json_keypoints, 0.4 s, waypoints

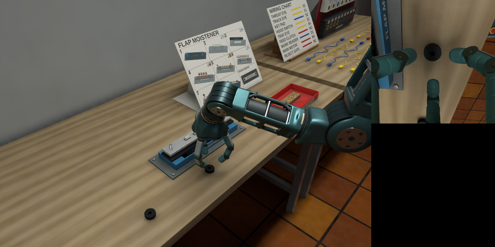R 394 197 57, -1 0 -100, -98 21 1, 48, tips 0 -33 152, 28 16 152, -28 16 152. Base. Camera -81 563 590, 71 -43 -56, -55 -84 -5
{"arm": {"points": [394.8, 197.3, 177.0, 427.3, 190.3, 56.7, 360.4, 204.6, 57.2], "thumb": [0.0, -32.8, 152.2], "index": [28.0, 16.2, 152.2], "middle": [-28.0, 16.2, 152.2]}, "base": [0.0, 0.0, 0.000]}

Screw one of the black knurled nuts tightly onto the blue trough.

{"arm": {"points": [393.9, 199.3, 136.7, 427.5, 191.7, 16.7, 360.3, 206.0, 16.7], "index": [27.9, 16.6, 152.2], "middle": [-28.6, 16.1, 152.3]}, "base": [0.1, 0.0, 0.000]}
